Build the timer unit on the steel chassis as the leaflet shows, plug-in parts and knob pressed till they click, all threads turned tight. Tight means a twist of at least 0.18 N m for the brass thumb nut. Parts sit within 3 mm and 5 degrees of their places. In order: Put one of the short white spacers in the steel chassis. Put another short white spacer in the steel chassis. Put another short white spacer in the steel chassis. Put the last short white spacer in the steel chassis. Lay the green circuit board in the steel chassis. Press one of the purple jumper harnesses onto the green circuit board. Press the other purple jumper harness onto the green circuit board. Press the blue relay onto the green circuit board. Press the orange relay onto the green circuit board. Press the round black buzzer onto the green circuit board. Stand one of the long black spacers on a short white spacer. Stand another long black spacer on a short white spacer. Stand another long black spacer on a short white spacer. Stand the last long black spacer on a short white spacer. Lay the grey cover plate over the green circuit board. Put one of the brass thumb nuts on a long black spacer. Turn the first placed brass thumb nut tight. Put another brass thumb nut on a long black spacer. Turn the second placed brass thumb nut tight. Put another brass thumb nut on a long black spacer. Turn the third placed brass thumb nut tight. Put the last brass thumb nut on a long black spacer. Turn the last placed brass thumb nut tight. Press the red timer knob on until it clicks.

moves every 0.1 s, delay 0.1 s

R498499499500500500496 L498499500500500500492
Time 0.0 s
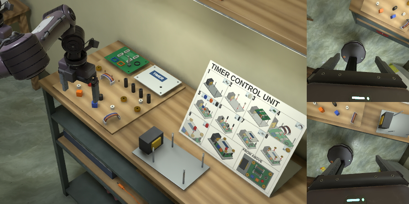C542 R439761543500600500587500450110e422671474 L367756589500600500587500451110e296646587

R495506497500499500500e499497502 L493503504500495500500
R490517494500497500490e498495502 L486509512500488500479
R485528492500495500500e502502500 L477516521500481500500
R481537489500494500487e507512499 L471520527500475500479
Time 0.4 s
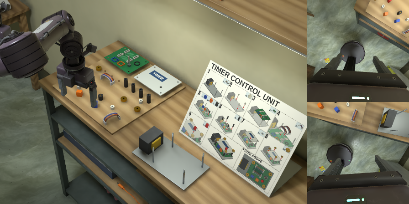C542 R436768541500600500589500454100e422670474 L361760594500600500594500467089e293647591

R479542487500494500500e510516499 L468522529500471500500e484513531
R479543487500493499493 L467522530500470500486e480518538
R478544487500493499500 L466523531500471500500e476524542
R478544486501493500494 L467523531500471500486e473531543
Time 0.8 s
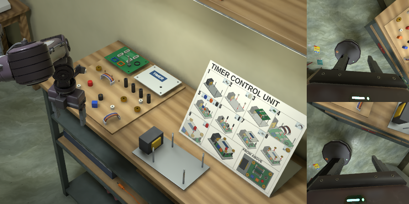C542 R427788536500600499593500464086e427678474 L347770608500600500599500511061e284654607

R477543487501493500500 L467523530501470500500e469536541
R476542490500493500493 L467523530501471500486e467539536
R479533496500494500500 L472519525500476500500e472534526
R484518503500496500500 L481512517500484500500e482523515
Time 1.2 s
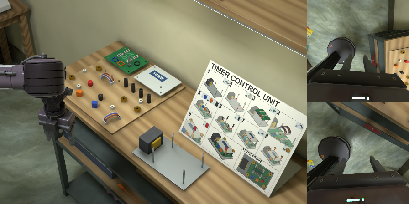C542 R418805532500600500596500473073e431688475 L335779620500600500588500548034e273667621

R487508506500497500500 L487508511501489500500e488516510
R490506505e497564482 L489507509501490500500e490516508
R489506506500498499500e490578481 L489507510500490500500e489516507
R487506507500497499493e488568493 L488507510500490500487e489516506
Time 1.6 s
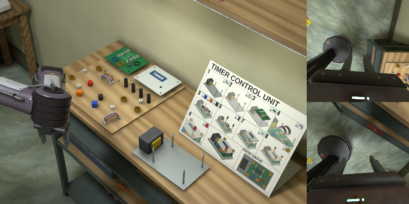C542 R412810535500600500597500477073e431717469 L329784626500600500576500565034e263677627

R486503511500497500500e494545507 L487508511500490500500e489515506
R487500514500498500500e501524516 L487508511500490500500e489516505
R488498515500498500500e507510522 L488508511500489500500e489516504
R489498514500497500500e509502524 L488508511500489500500
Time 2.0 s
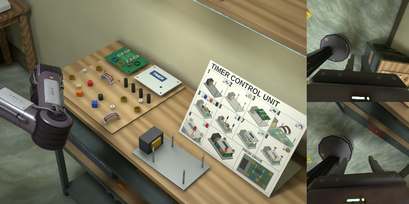C542 R407811541500600500598500480066e431729472 L324787631500600500566500575021e259682629

R489497514500497500500e509500524 L488508511501490500500
R488497515500498500494e509499527 L487508510501489500488
R487497517500497500500e509498531 L485509511500488500500e487515502
R486496520500496500500e508497534 L484510514500487500500e485519502
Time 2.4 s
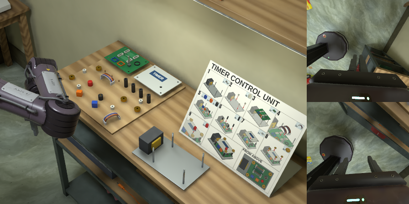C542 R402810549500600500599500485060e436728486 L318791637500600500550500587007e252689630

R486496521500497500500e507496535 L484511515500486500500
R484496523500496500493e505496539 L484511515500486500493
R478495531500494500500e503496551 L483512514500485500500
R473493538500494500493e499494561 L484510514500486500500
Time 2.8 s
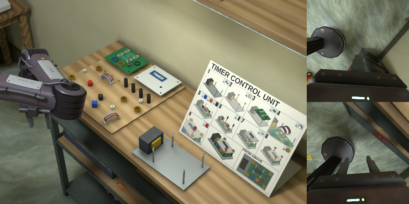C542 R394809560500600500600500492053e438727504 L311797644500600500529500596000e247694630

R471493541500493500500e494489564 L490506508500492499500
R471493542501493500494e488485562
R471493541501493500500e484478559
R472493540500493500493e479473557
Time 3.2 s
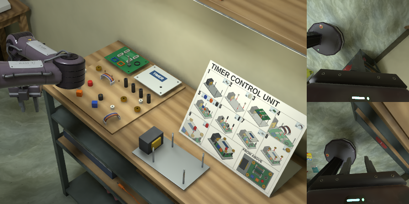C542 R382806579500600500600500503040e434720532 L309798646500600500522500598000e245695629

R473493539500493500500e475473551
R474494537501494500497e473473544
R478495530501495500500e475476534
R485496520500496500500e482485522
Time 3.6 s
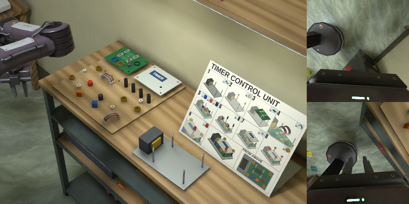C542 R371804596501600500599499512030e423708552 L309799646500600500522500597000e245695629

R493497509e491494510
Re497498503
hold
hold
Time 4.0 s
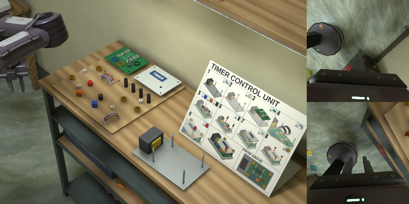C542 R369803599501600500599500514030e420706554 L309798646501600500522500597000e245695629

hold
hold
R501499498 L500499498
hold
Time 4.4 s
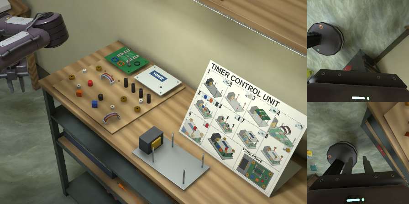C542 R369803598500600500599500514030e420706554 L309798646501600500522500597000e245695629

L501498498
hold
hold
hold
B503500499
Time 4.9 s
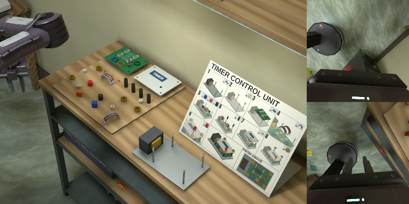C542 R369803598500600500599500514030e420706554 L309798646501600500522500597000e245695629

B509498497
B516497495
B524496492
B531494490
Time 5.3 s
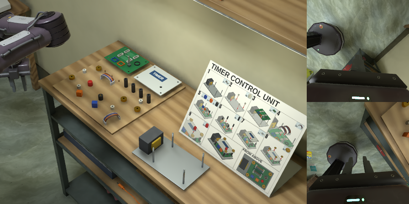C542 R372803600501600500599499513030e423706556 L312798648501600500523500597000e248695632

B536493488
B540492487
B544492485
B545491485
